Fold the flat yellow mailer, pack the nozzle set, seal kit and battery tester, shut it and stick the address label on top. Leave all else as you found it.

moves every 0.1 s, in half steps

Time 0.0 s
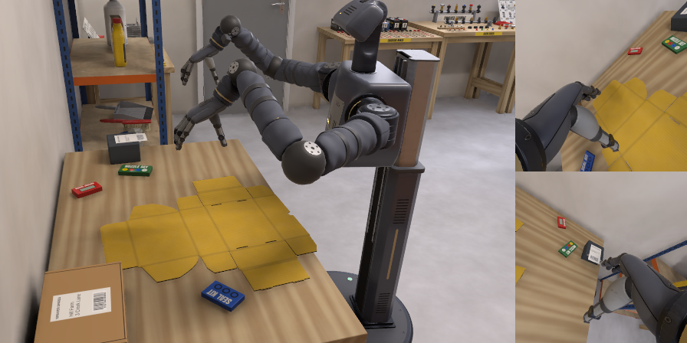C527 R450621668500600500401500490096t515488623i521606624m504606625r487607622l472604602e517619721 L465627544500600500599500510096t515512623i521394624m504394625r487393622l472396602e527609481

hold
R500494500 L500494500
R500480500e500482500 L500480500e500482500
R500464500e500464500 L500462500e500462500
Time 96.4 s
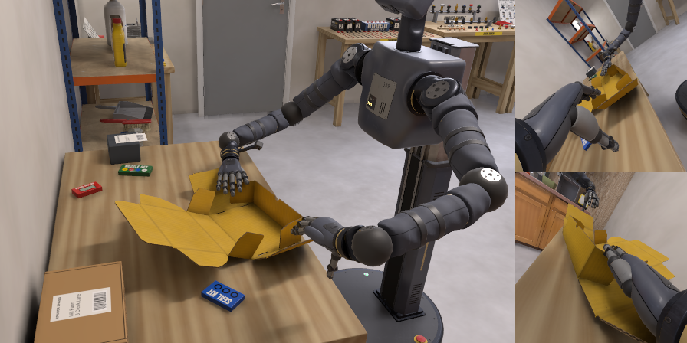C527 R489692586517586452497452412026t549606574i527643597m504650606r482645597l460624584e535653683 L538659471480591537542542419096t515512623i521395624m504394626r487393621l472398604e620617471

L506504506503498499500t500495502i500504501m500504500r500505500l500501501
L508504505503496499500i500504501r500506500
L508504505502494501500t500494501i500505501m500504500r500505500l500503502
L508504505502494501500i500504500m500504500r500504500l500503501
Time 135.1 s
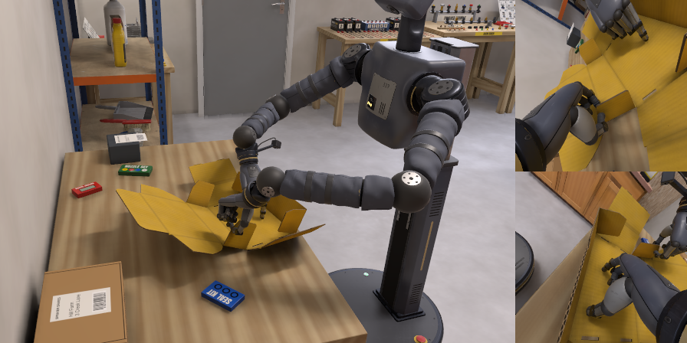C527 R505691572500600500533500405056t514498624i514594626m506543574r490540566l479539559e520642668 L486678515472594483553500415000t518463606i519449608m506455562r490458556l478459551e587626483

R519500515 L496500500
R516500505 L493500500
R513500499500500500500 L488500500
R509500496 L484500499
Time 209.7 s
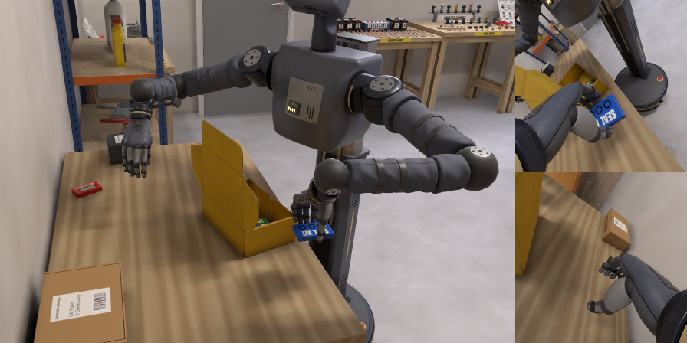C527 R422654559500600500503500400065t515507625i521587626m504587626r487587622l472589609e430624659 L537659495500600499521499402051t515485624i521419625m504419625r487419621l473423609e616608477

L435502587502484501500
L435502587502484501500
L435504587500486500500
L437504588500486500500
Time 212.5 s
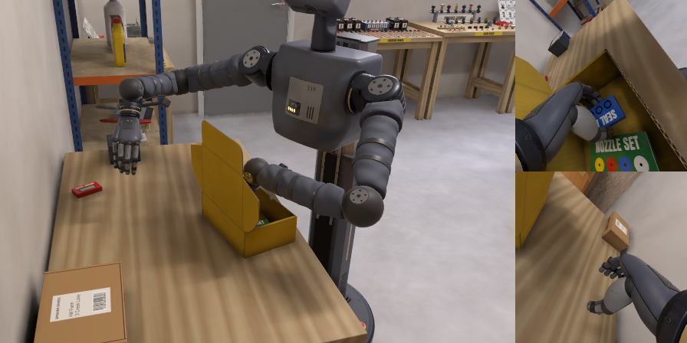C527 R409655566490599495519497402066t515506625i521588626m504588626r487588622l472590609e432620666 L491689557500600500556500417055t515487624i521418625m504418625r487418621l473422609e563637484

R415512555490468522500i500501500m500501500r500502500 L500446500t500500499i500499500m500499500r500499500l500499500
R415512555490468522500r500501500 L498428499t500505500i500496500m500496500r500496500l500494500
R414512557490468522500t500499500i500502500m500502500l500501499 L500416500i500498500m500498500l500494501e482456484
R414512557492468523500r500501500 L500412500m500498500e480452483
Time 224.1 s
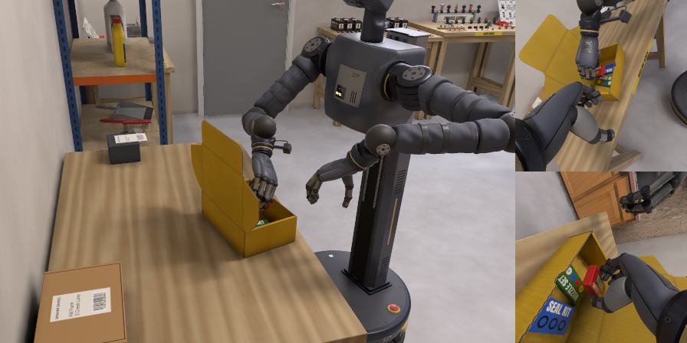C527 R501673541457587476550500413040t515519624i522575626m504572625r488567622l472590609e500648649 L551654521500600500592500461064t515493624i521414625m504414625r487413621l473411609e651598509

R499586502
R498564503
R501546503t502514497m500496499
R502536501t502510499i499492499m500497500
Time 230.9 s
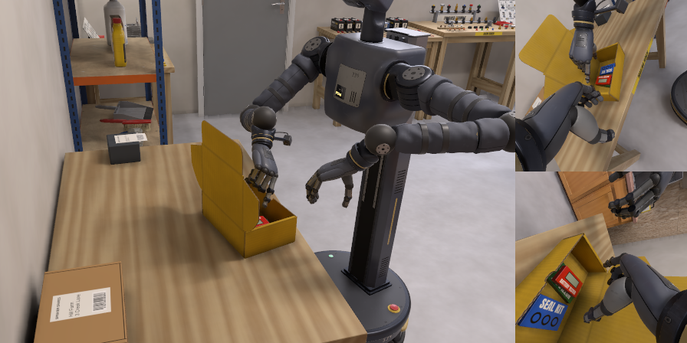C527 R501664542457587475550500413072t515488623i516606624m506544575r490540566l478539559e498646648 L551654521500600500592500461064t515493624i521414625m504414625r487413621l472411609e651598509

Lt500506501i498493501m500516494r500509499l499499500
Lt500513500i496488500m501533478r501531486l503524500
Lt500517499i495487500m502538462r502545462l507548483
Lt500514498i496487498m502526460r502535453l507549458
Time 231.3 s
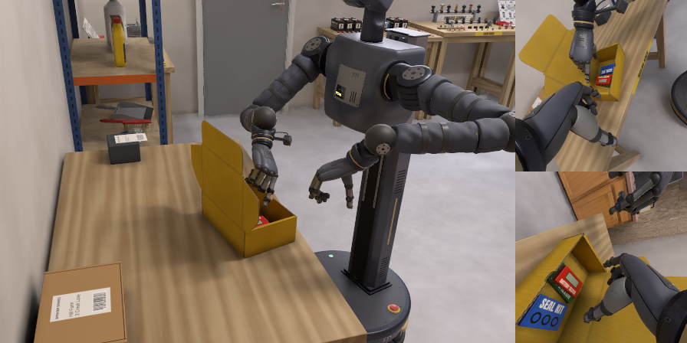C527 R501664542457587475550500413072t515488623i516606624m506544575r490540566l478539559e498646648 L551654521500600500592500461067t515508624i517400625m505451596r489453597l477447603e651598509

Lr501516460l504527454
Ll500504469
Lm500501494r501500493l499498487
Lm500500496r501500498l500499496
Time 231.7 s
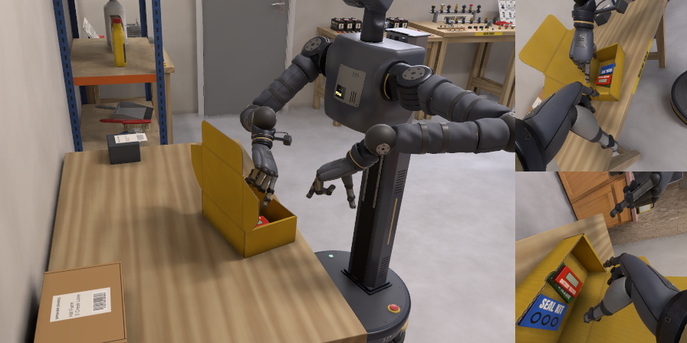C527 R501664542457587475550500413072t515488623i516606624m506544575r490540566l478539559e498646648 L551654521500600500592500461071t515512623i515396624m506457577r490460568l478461562e651598509

Lr501500498l501499497
Ll501500498
Lm500500499r500500499l500500499
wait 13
R499480502498510496500t500503501i499497501 L493494493504494500500t500497501i500501500
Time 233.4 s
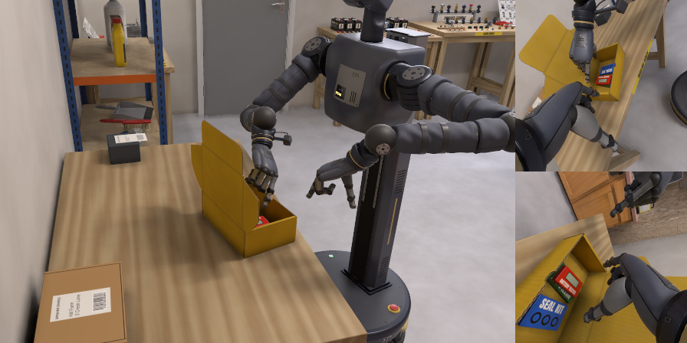C527 R501663542457587475549500413072t515488623i516606624m506544575r490540566l478539559e498646648 L550653521500600501592500461071t515513623i515396624m506457574r490460566l478461560e651598509

R497462505495520492500t500505502i499495502 L484486485507486500500t500496501i500504501
R498452506495524490500 L479482482509482501500t500491502i500508502m500500498r500500498l501499498
R498452506495526490500t500505501i500495501 L479484482508482503500t500496501i499503500m500500501r499500500l501500500
R497450508494526491500t500506501i500493501m500500499r500500499 L479484482508484503500t500496501i500498499m500500501
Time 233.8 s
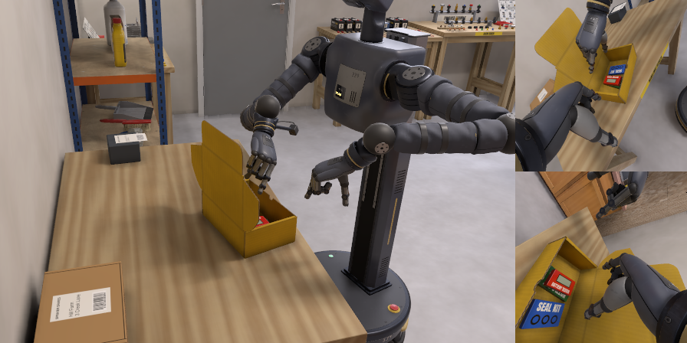C527 R501653543459589479533493406062t515494625i515599626m506544575r490540566l478539559e499645646 L546650517498600507596503473059t515506625i515407627m506457574r490460565l479461559e649599508

R497452508494526491500t500502500i500498500r501500500 L479484482509484501500t500493501i499500500m500500499r500500499l500500499
R498452506495524490500t500503500i500497500 L480484483509484501500t500496500i500496498m500499500r500500501l500500501
R497452505495524490500t500502500i500497500 L480486483509482501500i500500498m500499500l500500501
R496452507494526491500t500501500i500498500m500500501 L479484482509482501500t500500499i500501498m500500501r500500501l500500501
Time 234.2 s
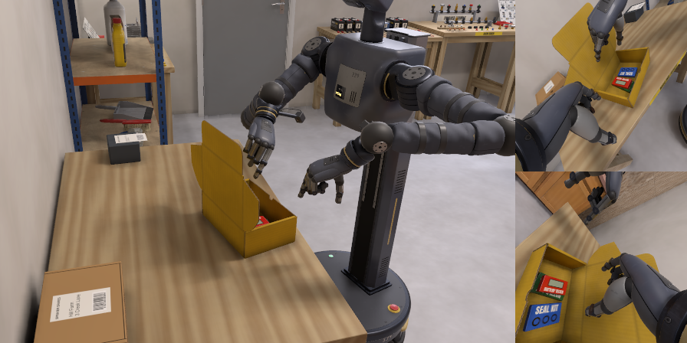C527 R500643545462591482514487402056t515498625i515594626m506544574r491540566l479539559e499644643 L542647513497599513599505486055t515501625i515407627m506456574r490460566l479461560e646600507

R498452506494526491500t500503500i500497500r499500500 L479484482508484503500t500498499i500504498
R498452506495524490500i500497500e492476483 L480484483508484503500t500497500i500501499
R496452507495524490500t500507500e480464487 L480484483509482501500t500496500i500505500
R496452507495526490500t500502500i500497500e476458489 L480484483509482501500t500495500
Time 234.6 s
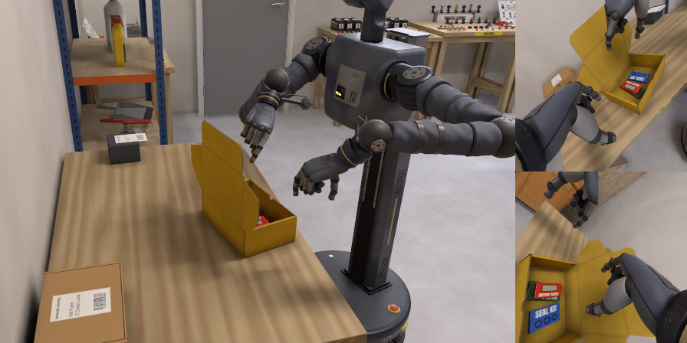C527 R500633546466593485495482402050t515502625i515591626m506544575r490540566l478539559e498639640 L537643510493598519600507499049t515498625i515411625m506456574r490460566l478461560e644601506

R497452508494526491500t500506500i500497500e477454488 L479484484509484501500i500505500
R497452508495526492500t500502500e476452489 L480484483508484503500t500496500i500504500
R496452507495524490500t500506500i500493500e479450489 L480484483508484503500t500496500i500505500
R496452507495524490500t500507500i500497500e480450490 L479484482509482501500t500495500i500505500
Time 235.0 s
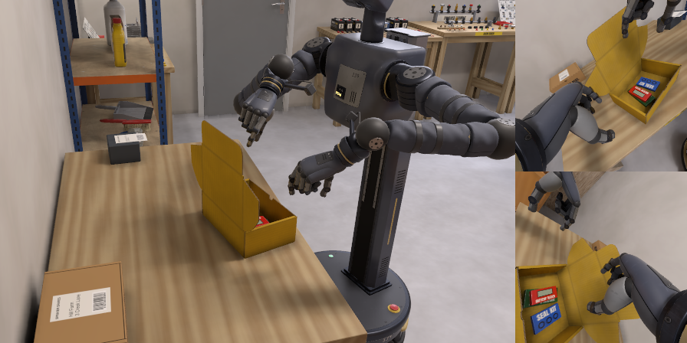C527 R499623548471595487475479405043t515507625i515586626m506544575r490540566l478539559e493629637 L533640506489596525599508511041t515493624i515417625m506456574r490460566l478461560e641601505

R496452507495526490500t500509500i500494500e483448489 L477486483509482501500t500492500i500505500
R492452505495528490500e484446488 L476486482511482502500t500496500i500504500
R487450501493530488500i500493500e487442487 L472484480511478502500t500496500i500505500
R477452495492536486500i500496500e486434489 L465484477513474501500t500497500i500505500
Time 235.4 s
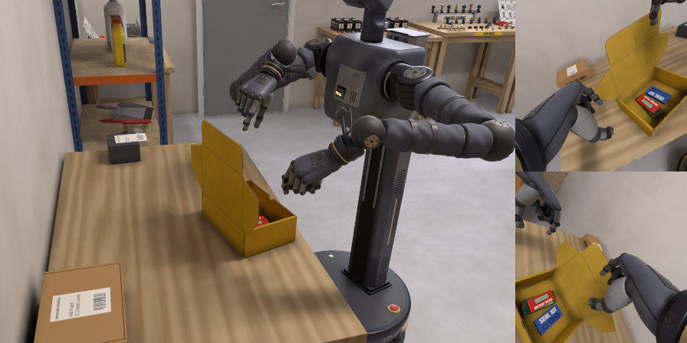C527 R498614548475596488457478412033t515514625i515581626m506544575r490540566l478539559e489618635 L528637503485594530597507524033t515487624i515422625m506456574r490460566l478461560e637602504

R465454487490542482500t500502500i500495500e489426488 L454486475517468504500t500497500i500504500
R446464473488548481500t500503500i500496500e492422486 L435492475521460504500t500496500
R431476463488550481500t500504500e498428489 L422494474524454503500t500496500
R432486462489544484500t500504499i500494499m500500499e508448479 L426498479522456502500t500499500i500502500
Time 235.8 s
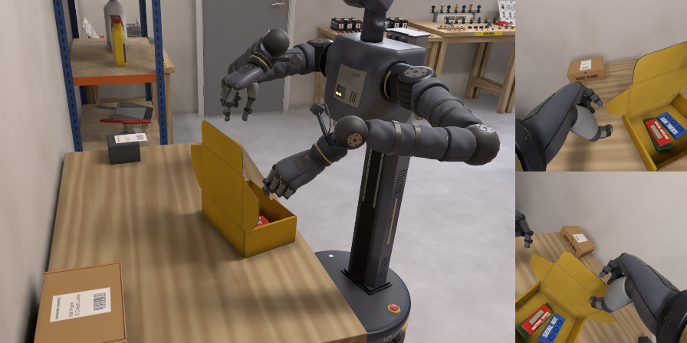C527 R486606542485598488425481437027t515517625i515576626m506544575r490540566l478539559e488602632 L512634497472588539584503554027t515483624i515425625m506456574r490460566l478461560e627604502

R447494468491534487500t500502499i500499499e509460482 L440500483517464504500t500495499i500507499m500500499r500500499l500500499
R470500483494520494500 L468502491511480502500t500498500i500501500m500500501r500499500e473504497
Rt500499500i500502500 Lt500495499i500504499m500500499e491494499
Rm500500501 Lt500500501i500497500m500500501r500500501l501500500
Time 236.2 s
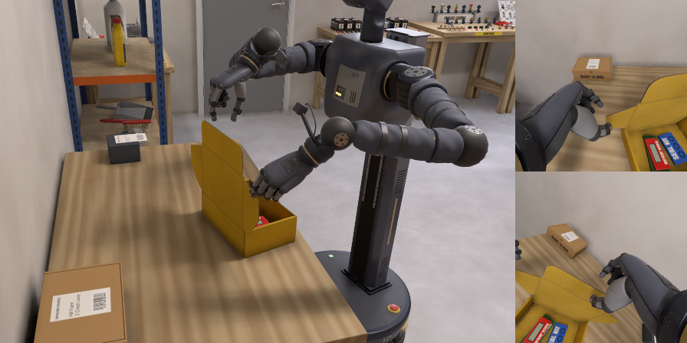C527 R480606539488598486416483448025t515519624i515575625m506544574r490540566l478539559e489596630 L506634495466585541577499564022t515480624i515428625m506457574r490459566l478461559e621605502

Lt500501500
R500500500
hold
R499508497t500502500i500499500
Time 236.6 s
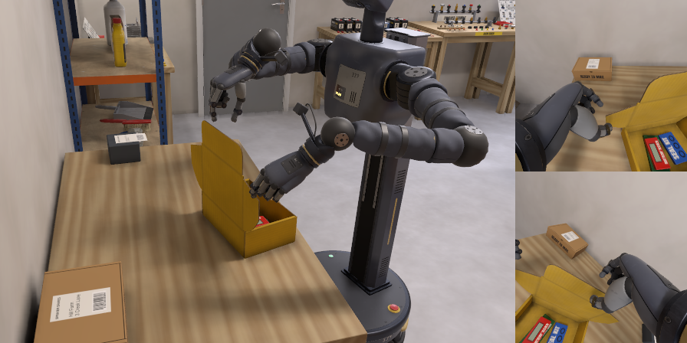C527 R480606539488598486417482448026t515518624i515575625m506544575r490540566l478539559e489597630 L506635495466585541577500564024t515481624i515426625m506456575r490460566l479461559e621605502

R496524495t501509499i501492499m500500498r500500499l501500499
R494538494t500505500i500496500m500500499r501500500l501500500
R492546495i500496500m500499500 L499500502
R493542496t499502501i499498501m500500501l500500501
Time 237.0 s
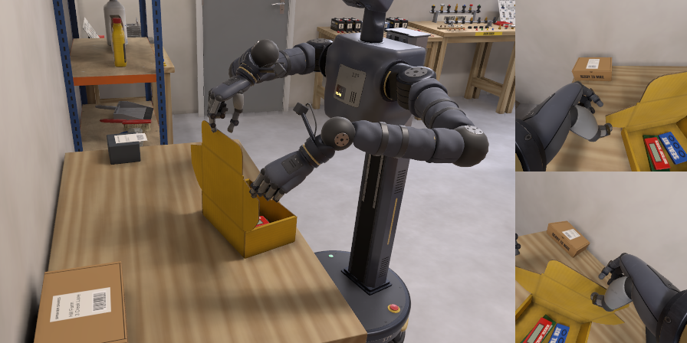C527 R479613538488598486417482448018t515524624i516571625m506543573r491540566l479539559e489601631 L506635495466585541577500564024t515481624i515426625m506456575r490460566l479461559e621605502

R496536495i499497500
R498522496t500504500i500496500r499500500
Rt500506500i500495500
Rt500506500
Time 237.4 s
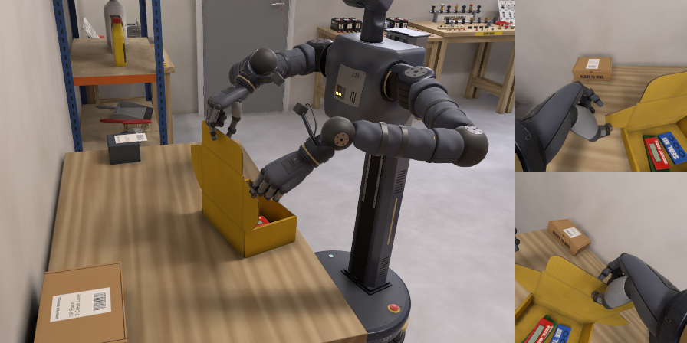C527 R479618537488598486417482448011t515529625i515566625m506543574r490540566l479539560e489604631 L506635495466585541577500564024t515481624i515426625m506456575r490460566l479461559e621605502

Rt500505500i500495500
Rt500505500i500495500
Rt500505500i500495500
Rt500505500i501495500
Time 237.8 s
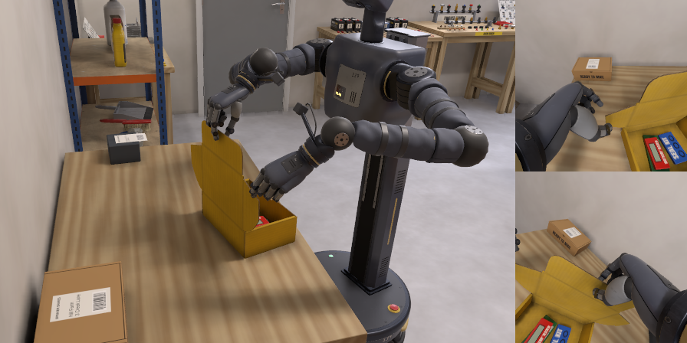C527 R479618537488598486417482448003t515535625i515561626m506544574r490540566l479539560e489604631 L506635495466585541577500564024t515481624i515426625m506456575r490460566l479461559e621605502

Rt500505500i501494500
Rt500505500i501495500
Rt500505500i501495500
Rt500505500i501494500
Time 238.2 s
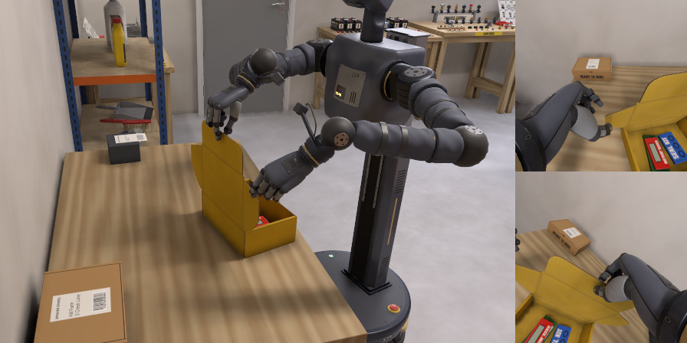C527 R479618537488598486417482448000t515539625i516556626m506544574r490540566l479539560e489604631 L506635495466585541577500564024t515481624i515426625m506456575r490460566l479461559e621605502

Rt500505499i500495499
Rt501513495i502488495m500500498r500500498l500500498
Rt502521490i503480490m500500497r500500497
R504502505496500507500t502523489i504478489m500500497l501500497
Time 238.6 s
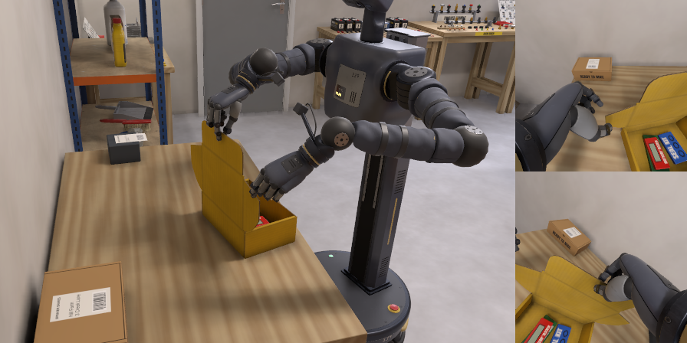C527 R479618537487598486417482448000t516542624i518554626m506544572r490540564l478539558e489604631 L506635495466585541577500564024t515481624i515426625m506456575r490460566l479461559e621605502

R511502509488500519500t502523490i503477489m500500497r500500497l501501497
R517502513482500529500m500500497r500500497
R524504515480500532500t502522491m500500497l501500498
R524506515480500532500m500500497r500500497l500500498
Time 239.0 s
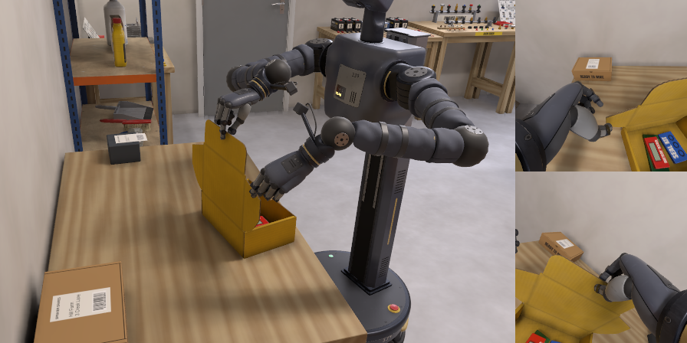C527 R482618539468591473423459452000t515542624i517554626m506544569r490540561l479540555e487608635 L506635496466585541577500564024t515481624i515426625m506456575r490460566l479461559e621605502

R525508516480500532500
R525514516481500533500i504477489m500500497r500501497l500500498
R527518517481500533500e496516514
R529526518481500530500m500500497r500501498l500501498
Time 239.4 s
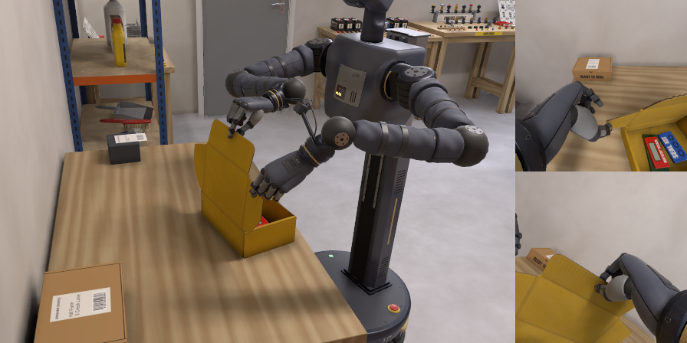C527 R487620542448576461436435460000t515543624i516555626m506544566r490541558l479540553e486613639 L506634496466585541577500564024t515481624i515426625m506456575r490460566l479461559e621605502

R527534517481500530500
R523542517482500531500t503519491m500501498r500501499l500501498
R517550513482502531500
R511558509482502531500
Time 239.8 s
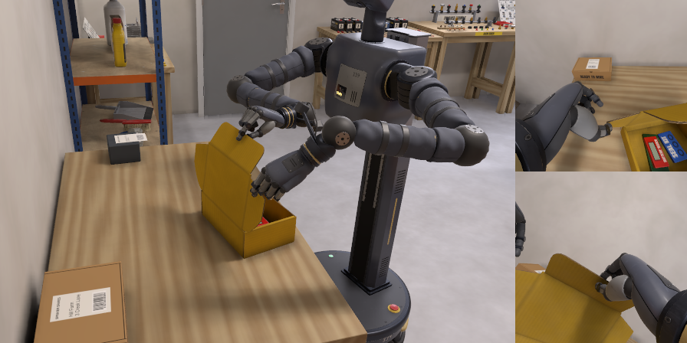C527 R493625546433555450453416472000t515546623i516558626m506545563r490541557l478541551e486619640 L507634496466585541577500564024t515481624i515426625m506456575r490460566l479461559e621605502

R506562506482502531500t503515493m500500499r500501499l500501500e512532500
R501560503482500531500e514534500
R497556501482500531500e521548501
R497552498483502530500e526558504
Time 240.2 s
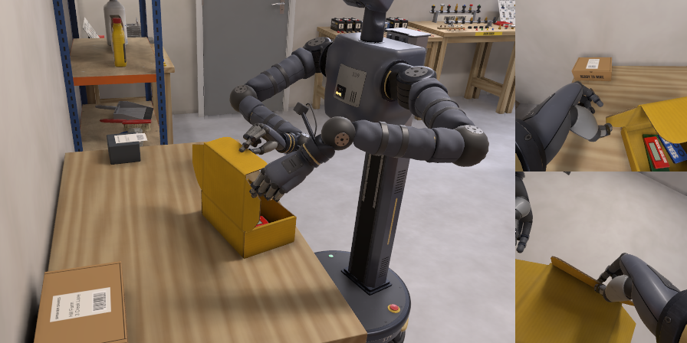C527 R494634546423530444474405485000t515543624i516555626m506545563r490542556l478542551e489627641 L506635496466585541577500564024t515481624i515426625m506456575r490460566l479461559e621605502

R493548496486502526500t503519492r499501499e527558506 L498500499
R489544495488502523500e525548506
R487540494491500518500e522538502
R488532492494500513500t503522491e516524501
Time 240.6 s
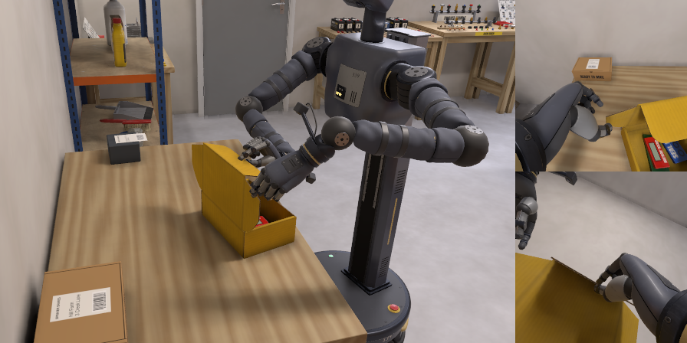C527 R492640545419511442491401495000t515542624i516556626m506545563r489543556l478542551e494636642 L506634496466585541577500564024t515481624i515426625m506456575r490460566l479461559e621605502

Re510514499
Rt501511496i502487495
R494510498t500499500i500499500
R502506504507502493500t500498500i500500499
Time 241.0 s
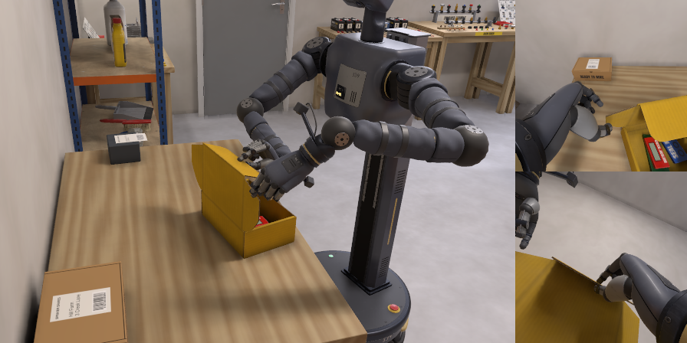C527 R492641545419509442492400495000t515541624i516559626m506545563r489543556l478542551e495638642 L506635496466585541577500564024t515481624i515426625m506456575r490460566l479461559e621605502

R519496515510502488500t500497500i500501500e502518520
R531480527512502481500t501500500i500498499e499522528
R537468538513502475500t500499500i500499499e493512526
R522468547514500471500t500491500i499505499m500500502r500499502l500499501e485500531
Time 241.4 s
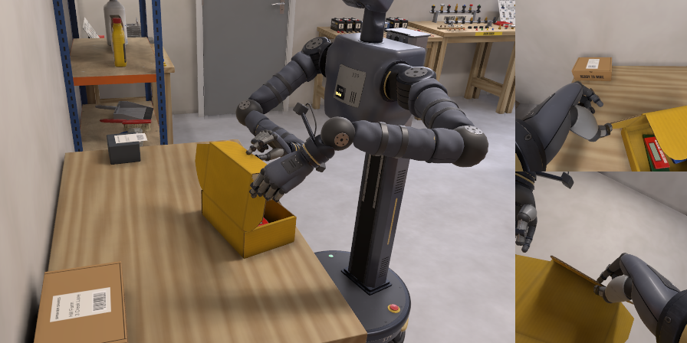C527 R499637551422526443478403487000t515539624i515560626m506545563r489543556l478542551e495641646 L506635495466585541577500564024t515481624i515426625m506456575r490460566l479461559e621605502

R494478553511496467500t500484500i500514498m500497504r501497503l501498505e476496549
R463488562509494460500t500492500i500506499m500499507r500498506e467492571
R441494574507494452500t500490500i500510499m500500504r500499504l501497504e460486593
R431494582508492446500t500494500m500500506r500500503l501499503e458478611
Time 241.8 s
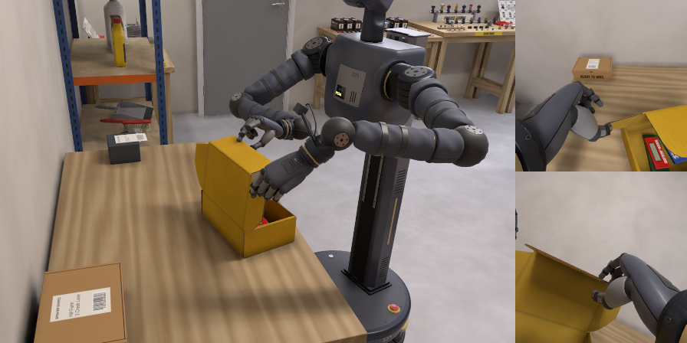C527 R493636563434548443454413480015t515528624i515571625m506543569r490540561l478540556e488639661 L506635495466585541577500564024t515481624i515426625m506456575r490460566l479461559e621605502

R428494587509492444500t500493500i500506499m500500505r500500502l501499503e462468623
R428494587509492444500i500503500r500500502e470456630
R426496586509492444500r500500502e478444635
R422496574510490443500t500498500i500498501m500500501r500500502l500500501e487436625
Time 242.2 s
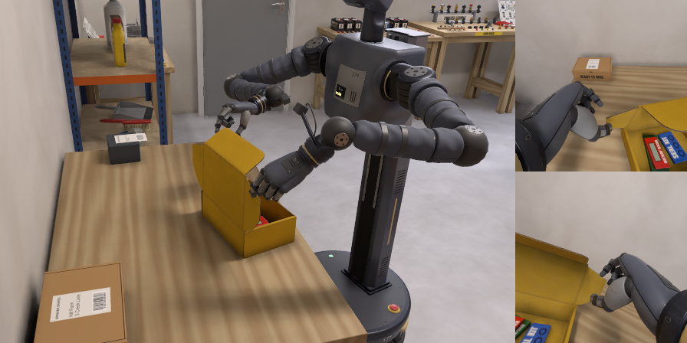C527 R479635581463574444425440471024t515521624i515578625m506543573r490540563l479539559e481630688 L506635495466585541577500564024t515481624i515426625m506456575r490460566l479461559e621605502

R419496553510490440500i500496501r500500502e492430594
R414496516511492438500r500500502
R411496479510492440500
R421494457507492448500
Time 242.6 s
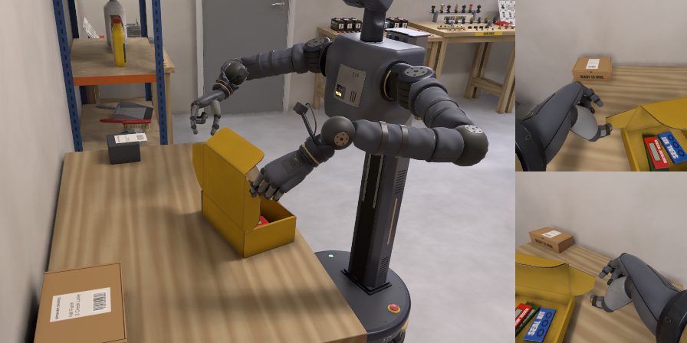C527 R460635585506586449409484462024t515520624i515574626m506543574r490540566l479539559e479618699 L506635496466585541577500564024t515481624i515426625m506456575r490460566l479461559e621605502

R436494455505494458500
R459498467504496472500
R483500487
R498500499
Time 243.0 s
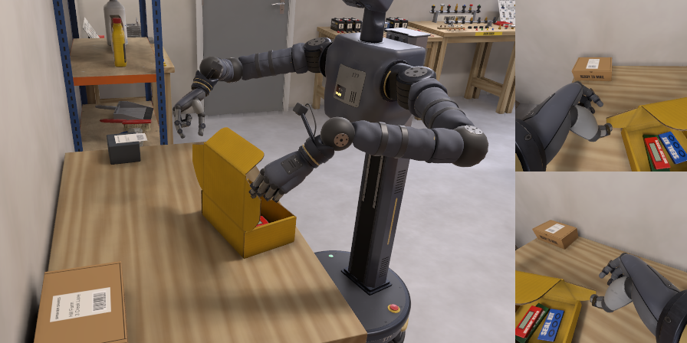C527 R453634579522585451409500459024t515520624i515574626m506543574r490540566l479539559e476615691 L506635495466585541577500564024t515481624i515426625m506456575r490460566l479461559e621605502

hold
hold
hold
R508514495t500501500i500498500 L496514510t500498500i500502500
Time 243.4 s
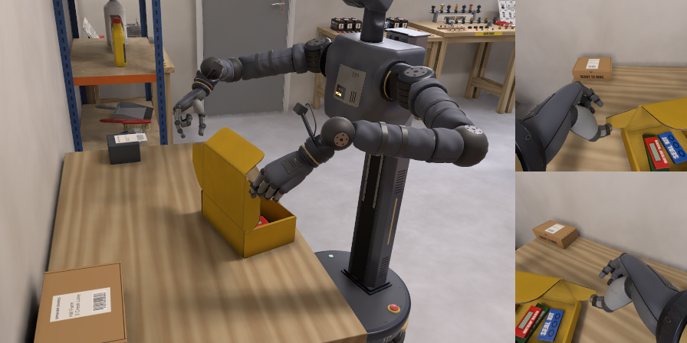C527 R453634579521585451409500459024t515520624i515574626m506543574r490540566l479539559e476615691 L506635495466585541577500564024t515481624i515426625m506456575r490460566l479461559e621605502

R514528490t500505499i500494499m500500499r500500499 L493528519t500495500i500503500m500500499r500500499
R516538482t500503500i500496500m500501500r500500501 L488538523t500497500i500502500
R511540479t500504499i500495499r500500499 L485540519t500498500i500502500
R508536479t501509498i501491498m500500498r500500498l500501498e501510487 L488536516t501492499i501508499m500500498r500500498l500500499
